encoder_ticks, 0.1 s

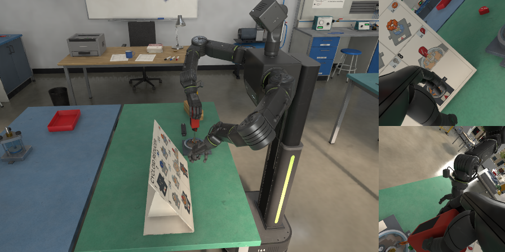R joints 99 35 -111 115 113 -41 -44, 392 -6 225, 6 2 -100, -30 95 0, 35, tips 18 10 105, 18 59 106, 3 58 105, -10 56 100, -23 54 92. L joints 83 59 -127 131 13 -58 94, 397 185 89, 0 0 -100, -98 19 0, 42, tips 12 -12 104, 20 -67 105, 5 -67 105, -8 -34 55, -18 -33 50. Torso joints 796. Base. Camera 520 1141 854, -7 -86 -51, -100 8 0
3174,2451,790,3355,3337,1586,1547,35,18,10,105,18,59,106,3,58,105,-10,56,100,-23,54,92,2989,2716,608,3544,2196,1394,3120,42,12,-12,104,20,-67,105,5,-67,105,-8,-34,55,-18,-33,50,796,0,0,2048

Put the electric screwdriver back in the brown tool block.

3187,2457,800,3361,3347,1573,1552,21,13,44,96,17,39,99,3,48,102,-10,51,99,-23,54,92,2988,2716,608,3544,2195,1393,3120,42,12,-12,104,20,-67,105,5,-66,105,-8,-34,55,-17,-33,50,796,0,0,2048
